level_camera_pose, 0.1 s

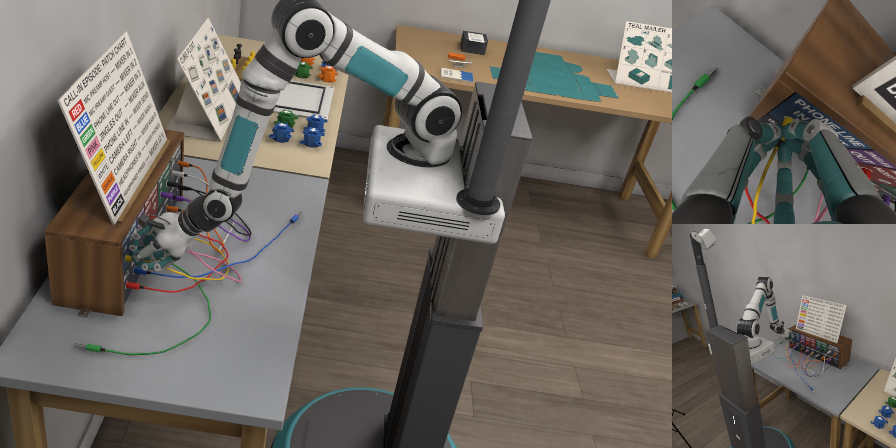R -306 1024 1339, -71 70 6, 29 22 93, 7, tips 0 -11 144, 10 -3 145, 5 8 145, -7 12 146, -13 -6 147. Camera 1169, 7 55 83, 99 -13 0
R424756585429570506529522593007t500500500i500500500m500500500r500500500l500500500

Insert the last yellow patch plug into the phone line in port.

R422756585428569506529522593000t500501499i495501497m499497498r504493496l507505495
